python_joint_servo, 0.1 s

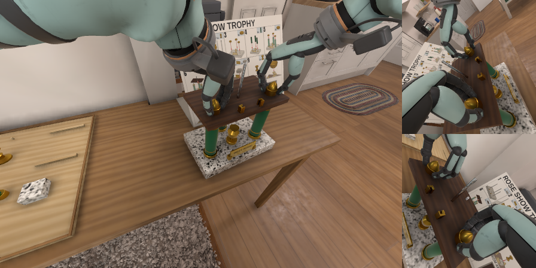R joints 112 74 -54 96 129 -90 27, 621 -163 191, 0 -1 -100, 62 78 -1, 17, tips 11 25 104, 19 55 105, 5 54 104. L joints 137 53 -76 104 114 -82 71, 553 -29 191, 0 1 -100, -78 63 1, 19, tips 14 -23 104, 19 -54 105, 5 -55 104. Torso joints 44. Base. Head 0 21. Camera 318 -1 369, 67 0 -74, 0 -100 0
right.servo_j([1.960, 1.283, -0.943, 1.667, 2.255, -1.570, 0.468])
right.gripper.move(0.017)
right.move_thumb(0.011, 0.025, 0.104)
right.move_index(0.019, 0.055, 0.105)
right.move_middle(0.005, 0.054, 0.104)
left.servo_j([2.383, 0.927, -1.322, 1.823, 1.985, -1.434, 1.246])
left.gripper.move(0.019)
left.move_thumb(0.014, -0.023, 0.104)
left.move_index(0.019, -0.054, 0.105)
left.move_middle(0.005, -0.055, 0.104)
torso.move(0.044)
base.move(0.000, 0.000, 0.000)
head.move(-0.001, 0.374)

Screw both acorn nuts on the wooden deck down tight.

right.servo_j([2.072, 1.313, -1.075, 1.797, 2.036, -1.579, 1.017])
right.gripper.move(0.002)
right.move_thumb(0.015, 0.048, 0.095)
right.move_index(0.018, 0.043, 0.101)
right.move_middle(0.005, 0.044, 0.100)
left.servo_j([2.225, 0.925, -1.160, 1.732, 2.137, -1.389, 0.687])
left.gripper.move(0.001)
left.move_thumb(0.016, -0.051, 0.092)
left.move_index(0.018, -0.042, 0.100)
left.move_middle(0.005, -0.043, 0.099)
